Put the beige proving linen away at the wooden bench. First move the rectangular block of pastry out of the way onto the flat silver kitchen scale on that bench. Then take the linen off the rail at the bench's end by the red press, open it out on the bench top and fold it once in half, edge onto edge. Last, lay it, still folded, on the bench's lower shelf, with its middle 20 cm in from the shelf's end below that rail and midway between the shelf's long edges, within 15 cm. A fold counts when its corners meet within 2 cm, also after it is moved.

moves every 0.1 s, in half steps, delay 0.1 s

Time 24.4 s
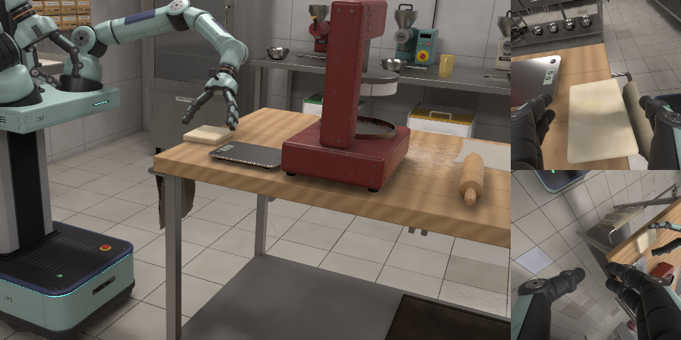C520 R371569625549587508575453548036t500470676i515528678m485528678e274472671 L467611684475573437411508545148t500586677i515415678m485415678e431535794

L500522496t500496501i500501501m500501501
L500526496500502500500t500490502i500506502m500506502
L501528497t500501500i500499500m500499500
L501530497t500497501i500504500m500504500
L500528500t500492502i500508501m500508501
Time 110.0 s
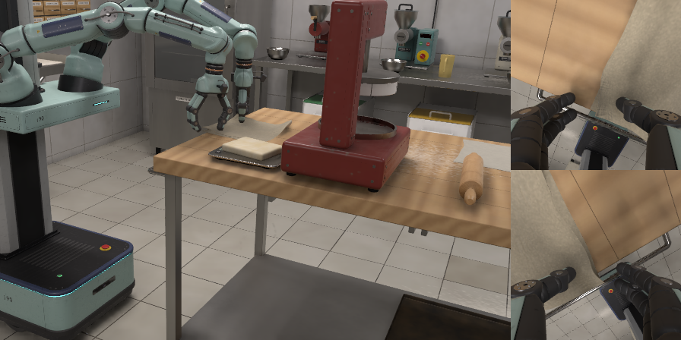C520 R465619701492600495414491449067t500455677i515544678m485544678e383537715 L493619750500600509501509400068t500546677i515456678m485455678e413517764

R491504505502496499500 L484506508500496500500
R484504508502494499500t500499500 L473506515500494500500
R478504511500494500500 L466504517500492500500
R479504512500494500500t500499499 L464504518500492500500
R483504511500494500500 L472504515500494500500t500499500
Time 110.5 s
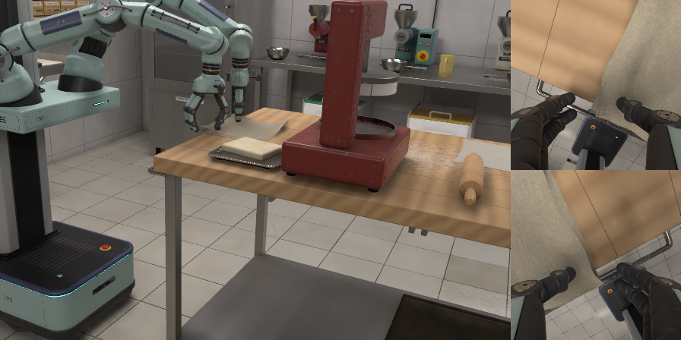C520 R462620703494600496416493446068t500454677i515544678m485544678e380529719 L488619753500600507506507400069t500547677i515456678m485455678e409511765

R486504508500494500500 L479504512501496502500
R490500506501498497500 L486504508498496501500
R494500502504504494500t500500501 L491502505494494500500
R494498502508510486500 L493500503484490498500
R493496505513516478500 L491498504474486495500
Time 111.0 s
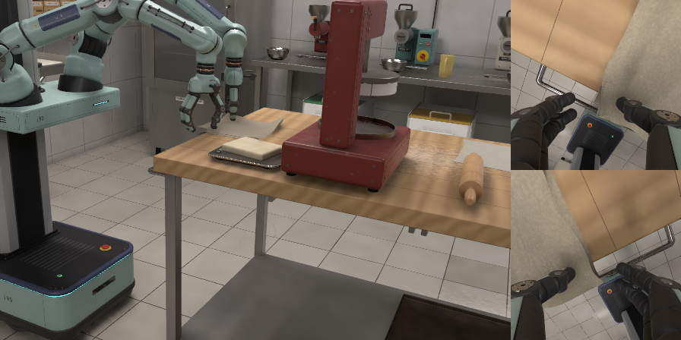C520 R460620704498600498416497445068t500454676i515544678m485544678e377522720 L483620755500600502511502401068t500546677i515456678m485455678e407506770

R491498510516518470500e460428501 L488500502467482493500
R491504510517518466500e458432497 L488506502463480493500
R492510507517518466500e460438485 L489512500462482491500
R494514507515518466500 L489512500464484490500
R496514506515516466500 L490512497464484490500
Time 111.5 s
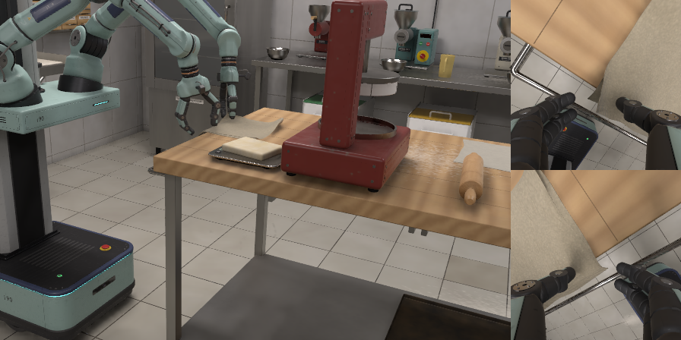C520 R458621707526596511412529461068t500454677i515544678m485544678e367505717 L481622755509596473525472407068t500546677i515456678m485455678e407498789

R498512505512514470500 L493512498469484491500
R499508503507510478500 L496510500477488492500
R499506503504508483500 L495506498483492494500e505500545
R501506502505508485500 L497504497484494493500
R501510502505508485500 L499506498487492494500e506506538
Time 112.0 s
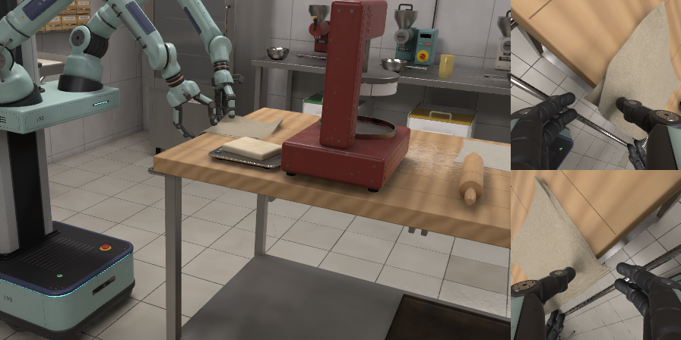C520 R458624709548587514418550473068t500454677i515544678m485544678e363500702 L480624753519587454532450419068t500546677i515456678m485455678e409498804

R501510502506506487500 L499508498487492494500e508508538
R499508503504506488500 L497506497485494495500e508510542
R501506502503508486500 L499506496484492493500
R501504504503508486500e498536396 L499506496484492493500e510516548
R504502500504508483500e498538413 L499506496486492492500
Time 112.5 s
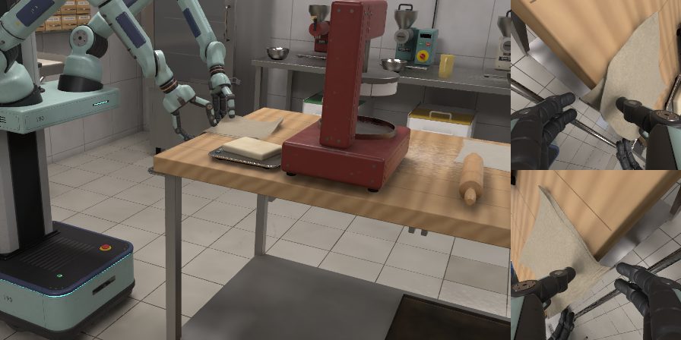C520 R459626709559580513423560481068t500454677i515544678m485544678e362505677 L479625752528579445534439429068t500546677i515456678m485455678e411501816

R505504502504508483500 L500506494486492492500e509520546
R504506505504508483500 L499508498487492494500
R506506504504508483500t500503500i500497500m500497500 L500506496484492493500t500497500i500503500m500503500
R507506502504508481500t500505500i500495500m500495500 L500506494484492491500t500495500i500505500m500505500e512516508
R507506502505508479500t500505500i500495500 L504506494481492490500t500495500i500505500m500505500
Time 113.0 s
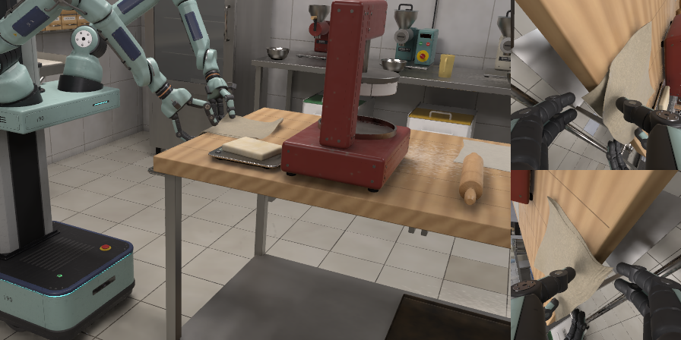C520 R460627710571570510431572489066t500455677i515543678m485543678e364515663 L479627751536570438535428440065t500545677i515457678m485456678e414506824

R507506502504508477500t500505500i500495500m500495500 L506506493480490488500t500495500i500505500m500505500
R510506498504508477500t500505500i500495500m500495500 L509504495482492488500t500495500i500505500m500505500
R511502500503506480500t500505500i500494500m500495500 L509500495482494488500t500495500i500505500m500505500
R507498497503504486500t500505500i500494500m500495500 L507498497488496492500t500495500i500505500m500505500
R502496499501502491500t500506500i500494500m500495500 L504498499493498494500t500494500i500505500m500505500
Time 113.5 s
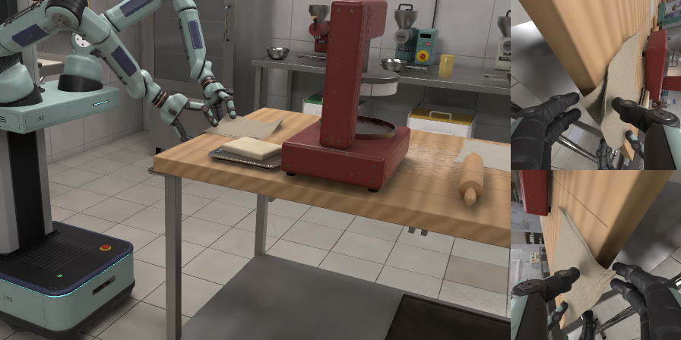C520 R463627710583555507445583495050t500463677i515535678m485536678e366528654 L481627749547555431531416455050t500537677i515464678m485464678e418510824

R497496499t500506500i500494500m500495500 L500496500t500494500i500505500m500505500
R497498499t500506500i500494500m500495500 L497496503497500499500t500494500i500505500m500505500
R497496499499500498500t500506500i500494500m500495500 L497496503t500494500i500505500m500505500
R497496499t500506500i500493499m500495500 L497496503t500494500i500505500m500505500
R497494499t500506500i500493499m500495500 L496496501t500494500i500505500m500505500
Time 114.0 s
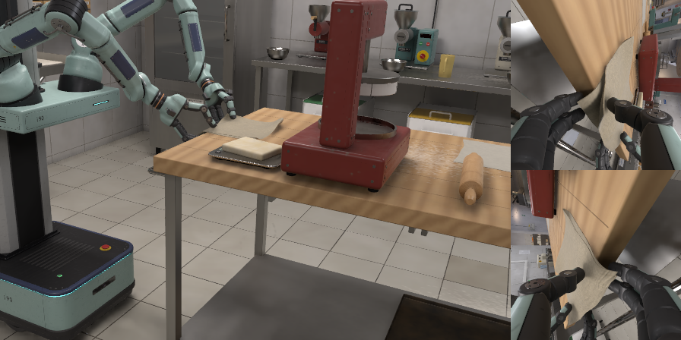C520 R463626710585552507448585496034t500472677i515529679m485528678e365528653 L481626749548552430530415457034t500528677i515472678m485471678e417510825

R497496499t500506500i500493499m500495500 L497496503t500495500i500505500m500505500
R497496499501500497500t500506500m500495500 L499496503497500499500t500495500i500505500m500505500
R496496500t500506500i500494500m500495500 L499496503t500495500i500505500m500505500
R496496500t500506500i500494500m500495500 L497496503t500495500i500505500m500505500
R497496499t500505500i500494500m500495500 L497494503t500494500i500505500m500505500
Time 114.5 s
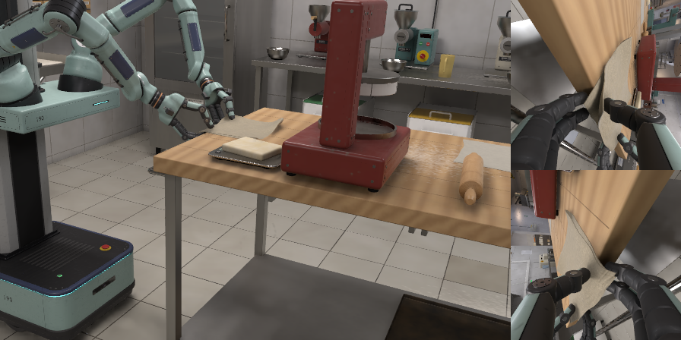C520 R462625710585552507449586496018t500481677i515522679m485521678e365528652 L481625750549551429529414458019t500520677i515479678m485478678e417510826

R497496499t500506500i500494500m500495500 L499494503t500494500i500505500m500505500
R497496499499500498500t500506500i500493499m500495500 L499496503t500494500i500505500m500505500
R496496500t500506500i500493499m500495500 L497496503499500498500t500494500i500505500m500505500
R496496500t500506499i500492499m500495500 L497496503t500494500i500506500m500505500
R496496500t500507499i500493499m500494500 L497498503t500493499i500506500m500506500
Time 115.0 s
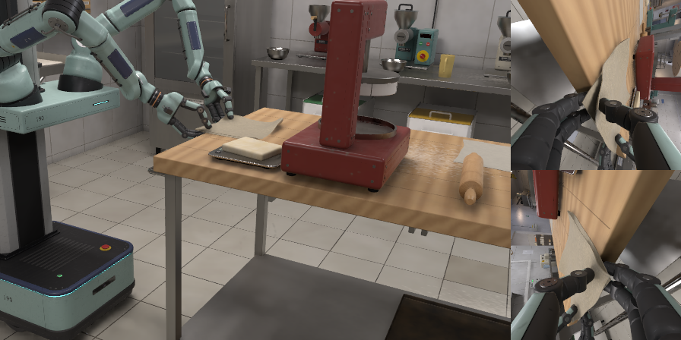C520 R461624709586551507449586496005t500488678i515516679m485515678e364527652 L480624751549551429529414458005t500513678i515486678m485485678e416509826

Rt500507499i500494499m500494499 L497498503t500497499i500506500m500506500
R497498499t500502499i500494499m500493499 L498498505i500507499m500507499
R497498499499498498500i500494499m500492499 L499498503498500501500i500507499m500507499
Ri500494499 L499498503i500507499m500507499
R498498501502500499500i500494499m500493499 Li500507499m500507499
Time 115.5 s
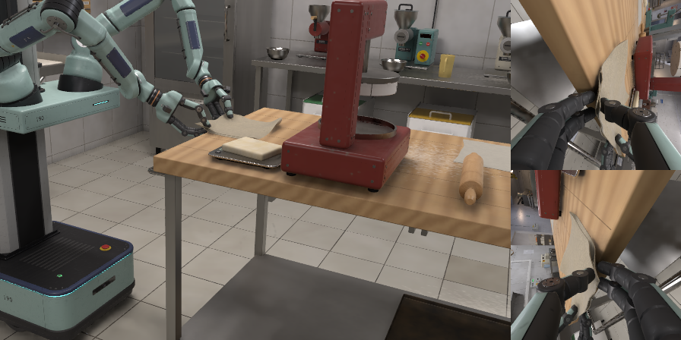C520 R460623709586550507450587495000t500487678i515511679m485509679e363527651 L480623752549550429529413459001t500514679i515491679m485491679e416509827

Ri500493499m500494499 Lt500490496i500506497m500506497
Ri500493499 Lt500481492i500512494m500511495
Rt500509496i500495497m500494497 Lt500473487i500518491m500517491
Rt500515494i500491496m500490496 Lt500472486i500519490m500518491
Rt500516493m500490495
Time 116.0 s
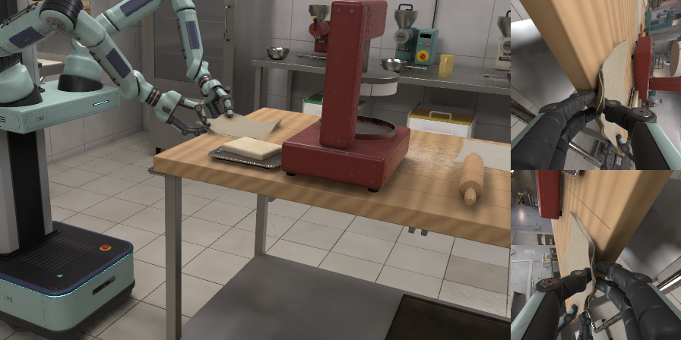C520 R460623709586550507450587496000t500486678i515508679m485507679e363527651 L480623752549550429529413459000t500513678i515492679m485492678e416509827

Rt500515494i500491496 Li500519491
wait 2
R498496501 L498494501
R493486503499498503500 L494486502502502499500
R485470506499494503500 L488470507503506501500
R479454508500490504500 L480454510505508502500
R469442514498488507500t500515494i500490496m500490496 L469442514506512504500
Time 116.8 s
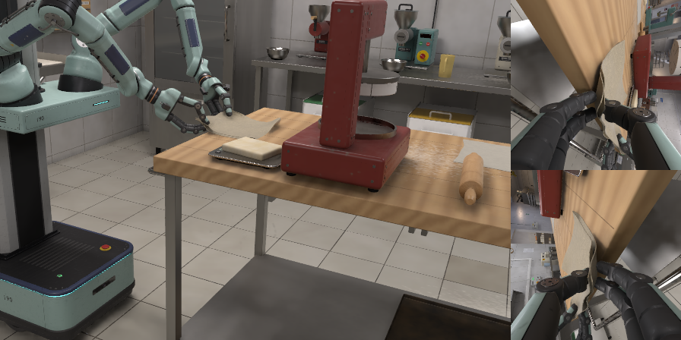C520 R458619710585551510449586494000t500487678i515509679m485507679e359521651 L478619753547551428528414457000t500513678i515492679m485492678e411503829

R460434518499488509500t500516493i500489495m500489495 L460432518508514505500
R448434522498486511500 L451434523510514505500
R441440525497486514500t500518491i500487494m500487494 L441440525511514506500
R435452527497488514500t500520491i500486494m500486494 L433452526511512506500
R430464529497490514500t500522490i500484493m500484493 L428464530513512506500
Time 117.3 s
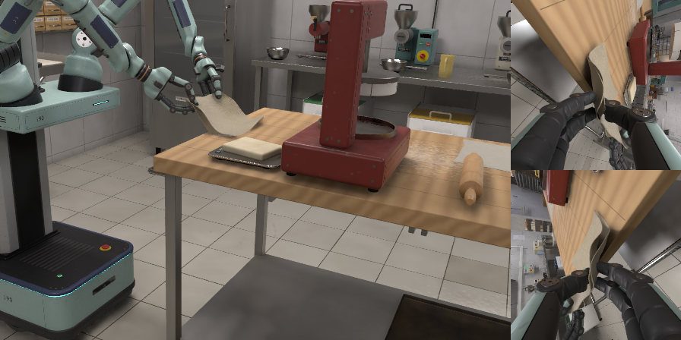C520 R445603716578559518442581486000t500487678i515509679m485507679e345499656 L465603758536559428526420447000t500513678i515492679m485493678e393488833

R429482527497490514500t500523489m500483492 L429482527513510506500
R435504525496490512500t500525487i500482491m500482491 L433504526511510506500
R442530522496492512500m500481491 L442528522511510506500
R450550519498492511500 L449550518509510507500
R459558516497492510500e525520497 L456558515508508505500
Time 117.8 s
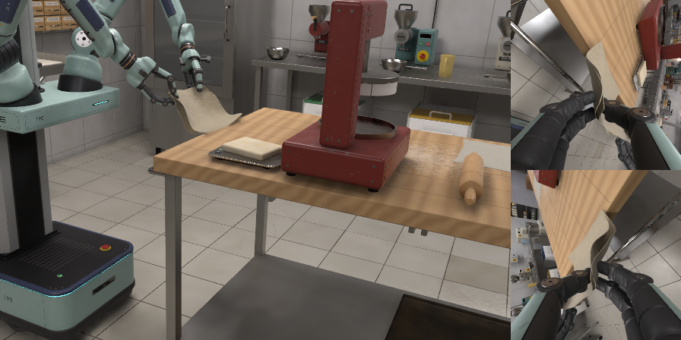C520 R427604723570568522435573479000t500488678i515509679m485506679e340493660 L448603765527568432525427436000t500513678i515492679m485493678e384483835

R468556510498494507500e528526496 L466558511508508503500
R475544507498496505500e526524494 L476546509
R482530505499496503500e519518493 L482532505503504501500
R488518502 L488518502
hold
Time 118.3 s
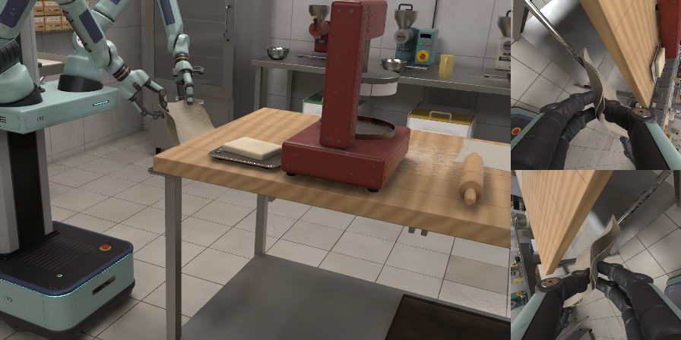C520 R420615725565572525433570474000t500488678i515509679m485506679e345498658 L440616768522572434523430432000t500513678i515492679m485493678e390487836

hold
hold
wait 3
R500500500 L500500500
R500504500 L500504500
R500512500e499512503 L500512500e499512498
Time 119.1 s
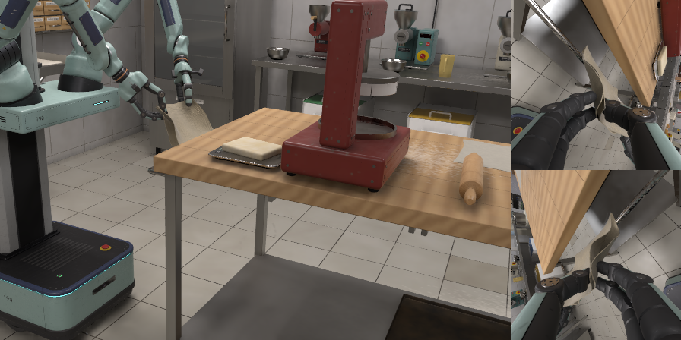C520 R420616725565572525433570474000t500488678i515509679m485506679e346498658 L440616768522572434523430432000t500513678i515492679m485493678e390487835

R500520500e496520501 L500522500e497522499
R500528500e496528501 L500528500e496530500
R500534500e498536501 L500534500e498536501
R500544500e502544499 L500542500e500542500
R500550500e505550496 L500550500e504548500
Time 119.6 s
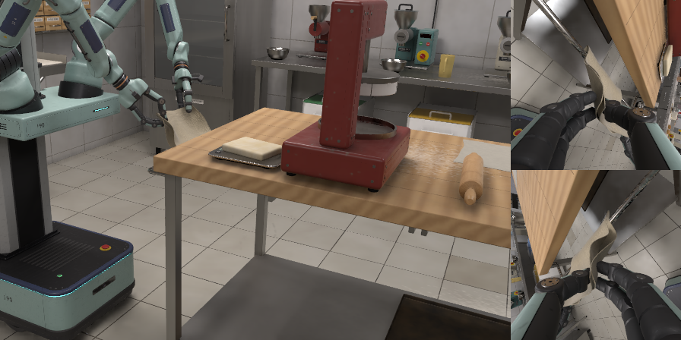C520 R420625725565572525433570474000t500488678i515509679m485506679e346507659 L440625768522572434523430432000t500513678i515492679m485493678e390495835

R500552500e507552495 L498554501e509550501
R500550500e506548498 L500550500e507548502
R500544500e502544499 L500544500e502542499
R500542500e500542500 L500540500e498540501
R500542500e500542500 L500540500e498542501
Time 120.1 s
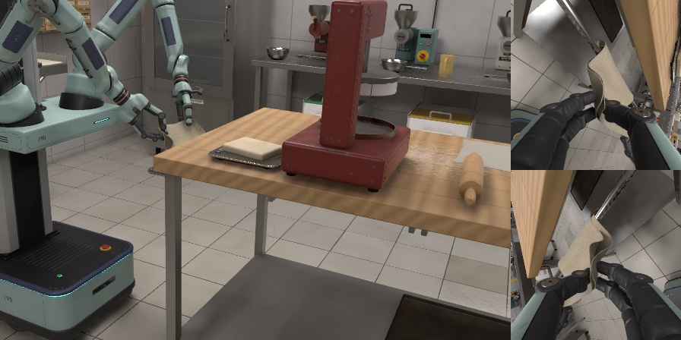C520 R420638725565572525433570474000t500488678i515509678m485506679e347520658 L440638768522572434523430432000t500513678i515492679m485493678e392508835

R498542501e500542500 L500542500e500542500
R498540501e498540501 L500542500e500540500
R500538500e498538501 L498538501e497540499
R500542500e500542500 L500540500e500540500
R500542500e499542498 L500542500e500542500
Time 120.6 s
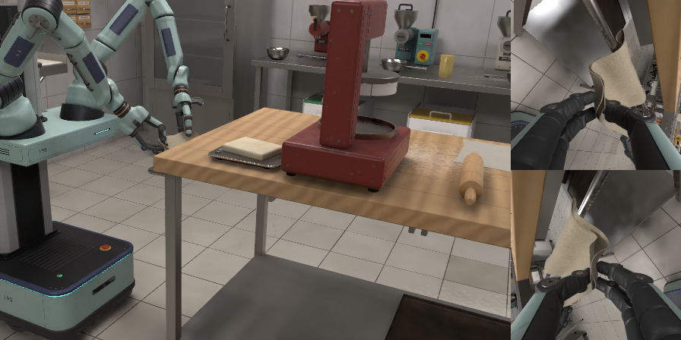C520 R420649725565572525433570474000t500488678i515509678m485506679e347531658 L440649768522572434523430432000t500513678i515492679m485493678e392519835

R499542498e497542499 L500542500e498542501
R500542500e498542501 L500542500e498542501
R500542500e498542501 L500540500e498542501
R500544500e500544500 L500544500e500544500
R500544500e500544500 L500544500e502544499
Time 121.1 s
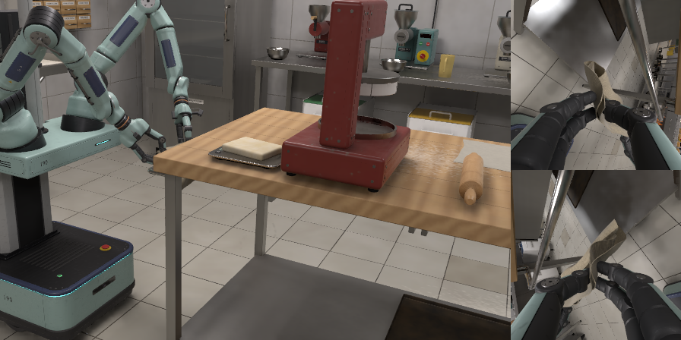C520 R420660725565572525433570474000t500488678i515509679m485506679e347542658 L440660768522572434523430432000t500513678i515492679m485493678e392530836

R500542500e500542500 L499542498e500542500
R500542500e500542500 L500542500e500542500
R500542500e499542498 L498544501e500542500
R500544500e500544500 L500544500e500544500
R500542500e498542501 L500542500e498542501
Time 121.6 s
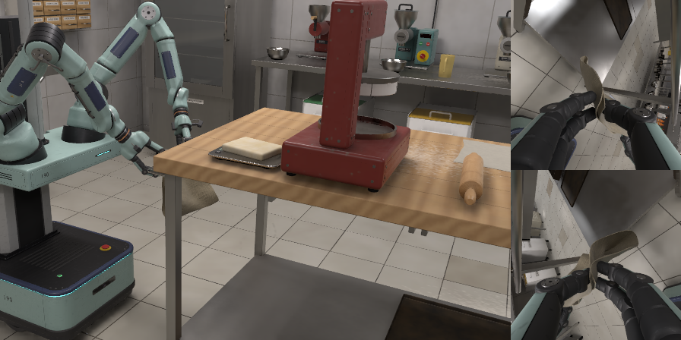C520 R420672725565572525433570474000t500488678i515509679m485506679e347554658 L440672768522572434523430432000t500513678i515492679m485493678e392542835

R498542501e500542500 L500542500e500542500
R498540501e498540501 L500540500e500540500
R500540500e498540501 L500540500e498540501
R500542500e498542501 L500542500e498542501
R499544498e499544498 L500544500e500544500
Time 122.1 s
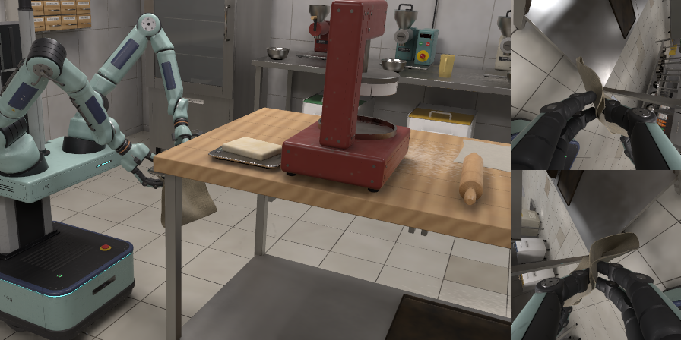C520 R420683725565572525433570474000t500488678i515509679m485506679e347565658 L440683768522572434523430432000t500513678i515492679m485493678e392553836

R499544498e499542498 L500542500e500542500
R500538500e498538501 L500538500e497538499
R500532500e493532503 L500532500e491534499
R500524500e489526504 L500524500e487528501
R500514500e493516503 L500516500e492518501
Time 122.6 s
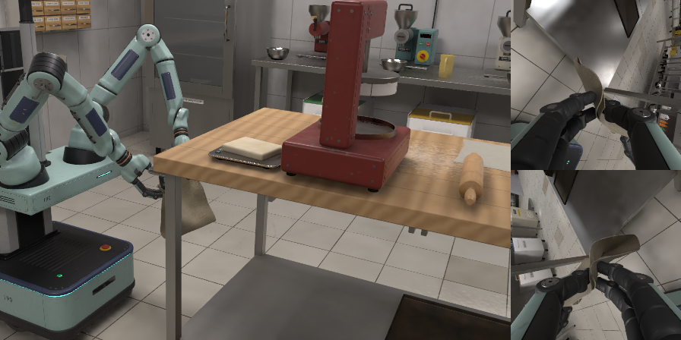C520 R420693725565572525433570474000t500488678i515509679m485506679e346575658 L440692768522572434523430432000t500513678i515492679m485493678e390563835

R500506500
hold
hold
hold
hold
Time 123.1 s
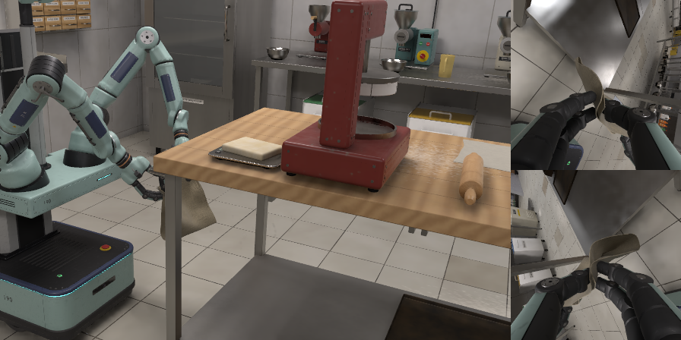C520 R420693725565572525433570474000t500488678i515509679m485506679e345576658 L440693768522572434523430432000t500513678i515492679m485493678e390564835

hold
hold
hold
hold
hold
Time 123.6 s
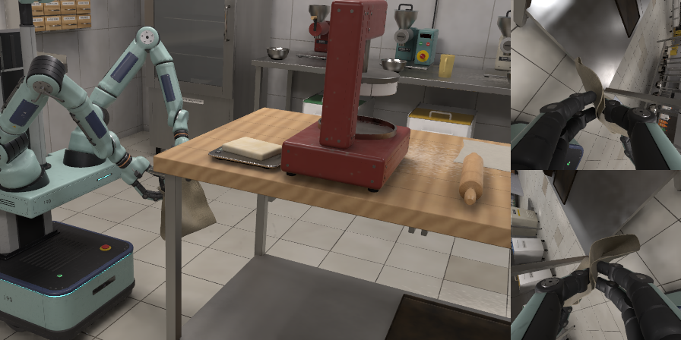C520 R420693725565572525433570474000t500488678i515509679m485506679e345576658 L440693768522572434523430432000t500513678i515492679m485493678e390564835

hold
hold
hold
hold
hold
hold
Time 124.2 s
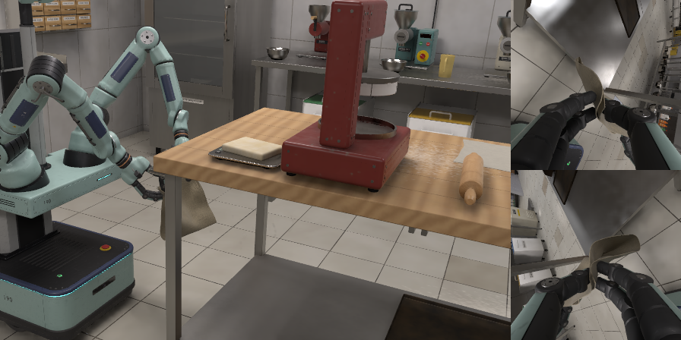C520 R420693725565572525433570474000t500488678i515509679m485506679e345576658 L440693768522572434523430432000t500513678i515492679m485493678e390564835

hold
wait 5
R508506493501502497500 L509506495497498499500
R520512484500504496500 L518512486497496497500
R537522473502506493500 L535522474495494498500
R548530464503508490500 L550530463490490495500
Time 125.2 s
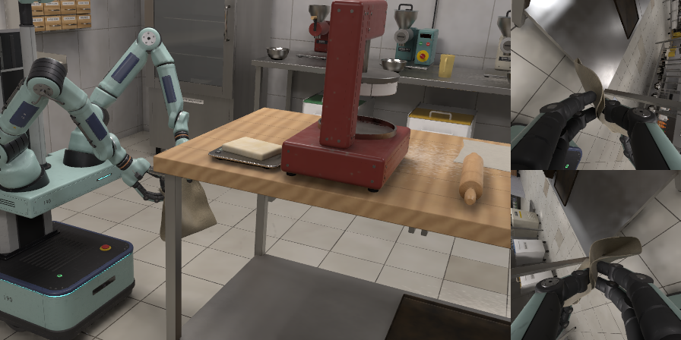C520 R423695723567570524434571476000t500488678i515509678m485506679e348580656 L443695766524570433524429434000t500513678i515492679m485493678e395568835

R562540450506512487500 L566540453487488494500
R573546444505514485500 L573546450484486493500
R576546441504514483500 L578546446484486491500
R578546442504514483500 L580546447486486492500
R579542444504512483500 L582540447489486494500
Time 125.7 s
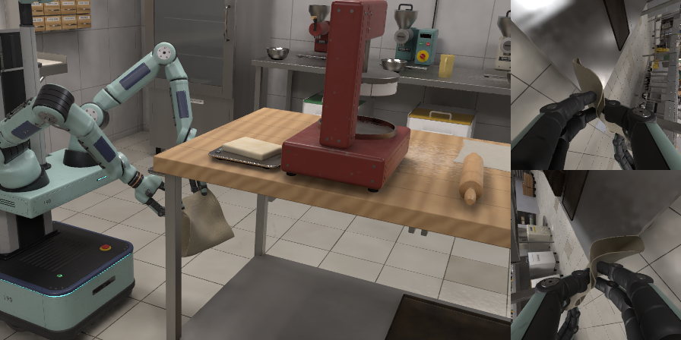C520 R441706710577561518441579486000t500488678i515509678m485506679e356602643 L461706753535560428526420446000t500513678i515492679m485493678e414585829

R580538447503510486500e519570478 L583536449489488494500
R582532451503508490500e521558492 L583534453491492493500t500474487
R585530452501506491500 L586530456493492494500
R585530452500506494500 L586528456494492496500
R585528454500506494500 L585528454494494496500
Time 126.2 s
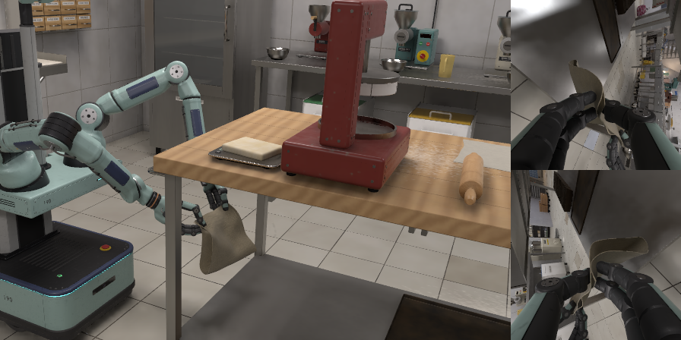C520 R463716696584553514448585492000t500488678i515509678m485506679e361619640 L483715740543553427527415455000t500513678i515492679m485493678e426601819

R584526457502506493500 L586528456496494495500e530564471
R583528455502506493500 L586528456496494495500
R585526454499506492500 L586528456494494496500
R585526454499506492500e524560518 L586528456494494496500
R585528454502506493500 L586526456496492495500
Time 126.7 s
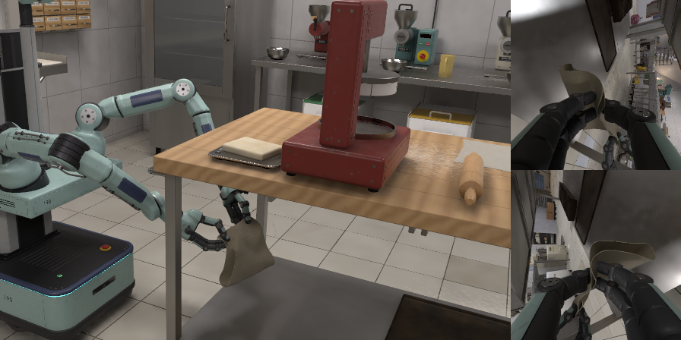C520 R486723684587548509453588495000t500488678i515509678m485506679e367635643 L506723727548548426526412460000t500512678i515492679m485493678e433620811

R583526455502504493500 L586526456496492495500
R581528456500504494500 L584528457494494496500
R577528460500506494500 L577530462494494496500
R563532469500506494500 L564534471496494495500
R546538476500504496500 L549538477499494496500
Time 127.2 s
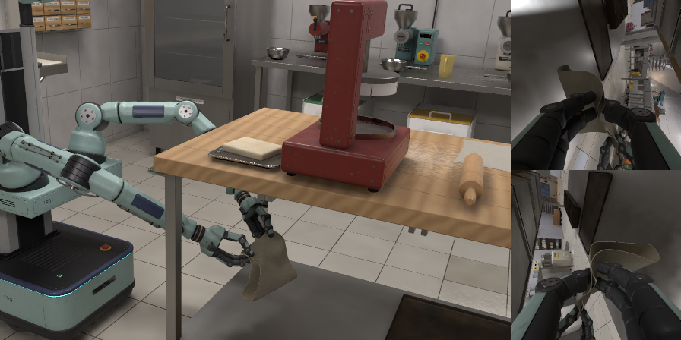C520 R507731673590543506457590497000t500488678i515509678m485506679e372655651 L527731716552543426525410466000t500512678i515492679m485493678e436641799

R523546487499504498500 L525546488
R503552497500504500500 L506554500502496499500
R488556507501502502500 L491560510503496501500
R478560511501502502500e495528508 L481560512503496501500
R473558513500502504500e498520507 L473560515503498503500
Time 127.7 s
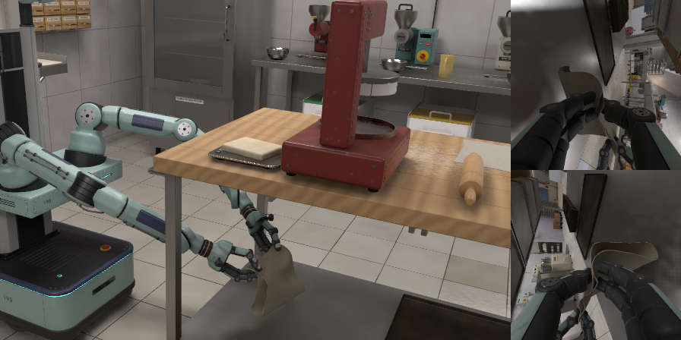C520 R509745671590543504457590499000t500488678i515509678m485506679e373668656 L530745714555543428526410466000t500512678i515492679m485493678e435654796

R470558516500502504500 L470558516505498502500
R466556513500502506500 L466556517506500504500
R463554516498500507500 L464554518506500504500
R463550516498500507500 L464552518506500504500
R463552516501500508500 L462552519506500504500
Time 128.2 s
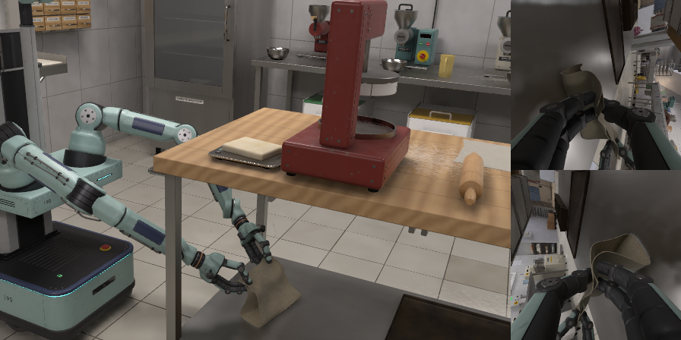C520 R501760675588548503452588498000t500488678i515508678m485506679e371673656 L521760719554548431529412462000t500512678i515492679m485493678e435660798

R463550516501500508500 L462550519506500504500
R462548517499500509500 L462546519507500506500
R462544517499500509500 L464542518508500505500
R463538516499502509500 L464538518508500505500
R465536516500502511500 L464536518508500505500
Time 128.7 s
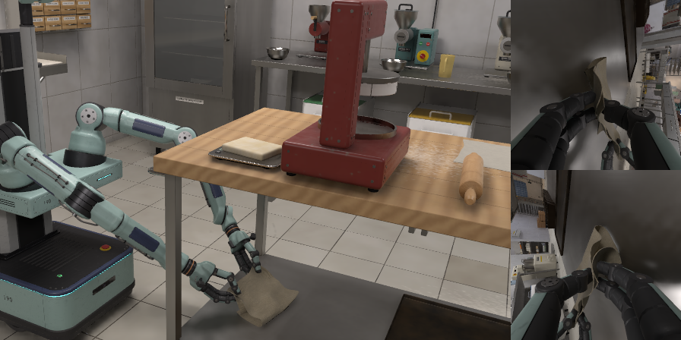C520 R491773680584554503446584498000t500488678i515508678m485506679e370676656 L511773723551554434533416457000t500512678i515492679m485493678e435662800

R465536516500500511500 L466536517507500506500
R469532514499500509500 L469532514507500506500
R473528513498500507500e508492510 L473528513507500506500
R480518510500500506500e507492508 L480518510506500504500
R487512505 L488512507
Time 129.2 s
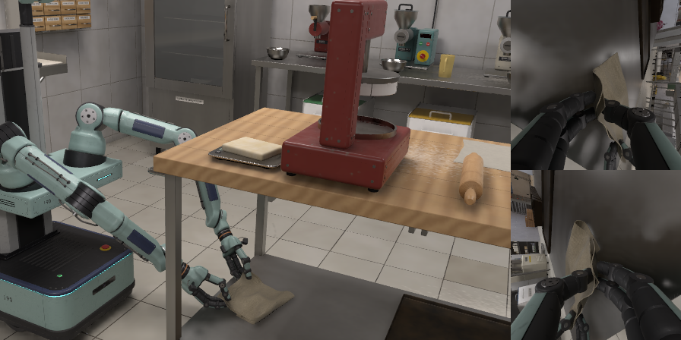C520 R483781684580560503440580498000t500488678i515508678m485506679e371675657 L503782727549561437537420452000t500512678i515492679m485493678e435663800

L494506502
R498502501
L501498502
L501498502
hold
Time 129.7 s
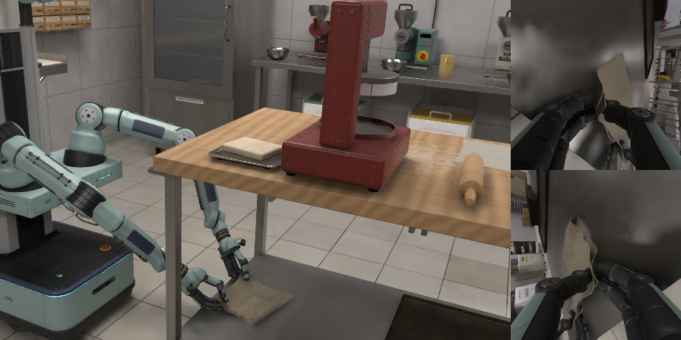C520 R481783684579561503439579498000t500488678i515508678m485506679e371675657 L502783728548561437537421452000t500512678i515492679m485493678e434663799

hold
hold
R494498500
R485498506 L498500501
R476498509 L497500503
R470500512 L497498503
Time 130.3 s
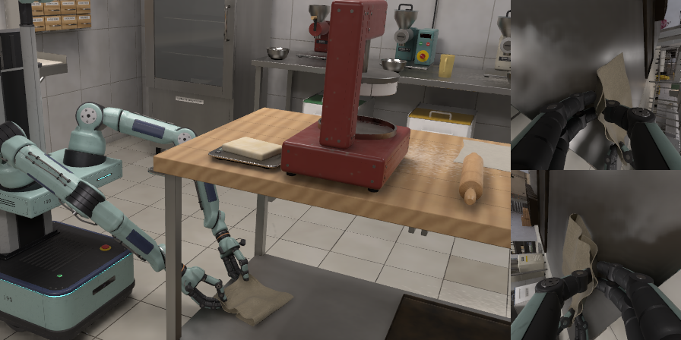C520 R479782686579561503439579498000t500488678i515508678m485506679e370675655 L501783728548561437538421452000t500512678i515492679m485493678e434663800

R474500510 L497498503
R481500507
R490498502 L499500503
R496498500
hold
